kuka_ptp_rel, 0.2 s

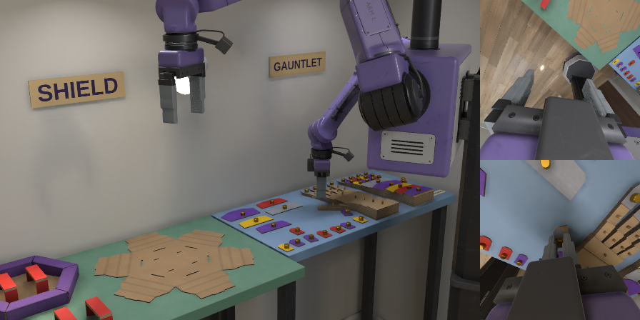R joints 113 61 22 111 -85 -48 39, 389 -352 60, 0 0 -100, 35 -94 0, 14. L joints 161 -15 -35 102 49 -86 -14, 444 382 467, 0 0 -100, 0 -100 0, 94. Torso joints 833. Base. Camera -135 1314 687, 42 -86 -28, -90 -44 -2

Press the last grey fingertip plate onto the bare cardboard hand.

R: PTP_REL {A1 0.01, A2 0.19, A3 -0.23, A4 -0.14, A5 -0.17, A6 0.29, A7 -1.00}
R: GRIP(9.5)
L: PTP_REL {A1 0.21, A2 -0.16, A3 0.03, A4 0.21, A5 0.01, A6 0.00, A7 -0.01}
